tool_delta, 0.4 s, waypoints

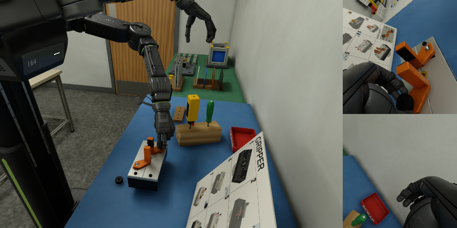R 98 129 727, 1 100 -1, 99 -1 13, 58, tips 12 4 105, 18 74 106, 3 75 106, -11 75 102, -23 77 91. L -26 456 556, 0 100 1, -21 -1 98, 23, tips 13 -21 105, 21 -57 106, 5 -57 105, -9 -36 47, -18 -35 43. Base. Camera 570, 1 51 86, 100 -3 0

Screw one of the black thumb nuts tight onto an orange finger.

R499500500500499499501t500500500i500500500m500500500r500500500l500499500 L502500500501502407502t501500500i500501500m500498500r500501502l500501502 B500500500
